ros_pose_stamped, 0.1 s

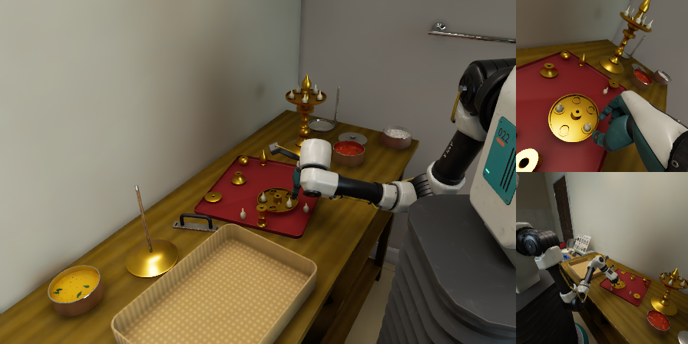R 354 -418 72, 22 -5 -97, -21 -98 0, 12, tips 15 27 124, 15 66 126, 7 43 74, -9 40 66, -21 39 60. Base. Camera 423 505 728, 4 -84 -54, -100 -3 -2
pose: {position: {x: 0.3541, y: -0.4184, z: 0.0718}, orientation: {x: 0.988, y: -0.104, z: 0.112, w: 0.012}}
gripper: {position: 0.0125}
thumb: {thumb_x: 0.0151, thumb_y: 0.0272, thumb_z: 0.1244}
index: {index_x: 0.0153, index_y: 0.0660, index_z: 0.1256}
middle: {middle_x: 0.0066, middle_y: 0.0435, middle_z: 0.0738}
ring: {ring_x: -0.0095, ring_y: 0.0402, ring_z: 0.0655}
little: {little_x: -0.0213, little_y: 0.0389, little_z: 0.0596}
base: {forward: 0.0000, left: 0.0000, turn_left: 0.000}

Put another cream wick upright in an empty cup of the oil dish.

pose: {position: {x: 0.3149, y: -0.4047, z: 0.0629}, orientation: {x: 0.984, y: -0.103, z: 0.145, w: 0.017}}
gripper: {position: 0.0123}
thumb: {thumb_x: 0.0153, thumb_y: 0.0271, thumb_z: 0.1243}
index: {index_x: 0.0152, index_y: 0.0657, index_z: 0.1257}
middle: {middle_x: 0.0065, middle_y: 0.0429, middle_z: 0.0731}
ring: {ring_x: -0.0095, ring_y: 0.0404, ring_z: 0.0652}
little: {little_x: -0.0210, little_y: 0.0390, little_z: 0.0591}
base: {forward: -0.0001, left: 0.0000, turn_left: 0.000}
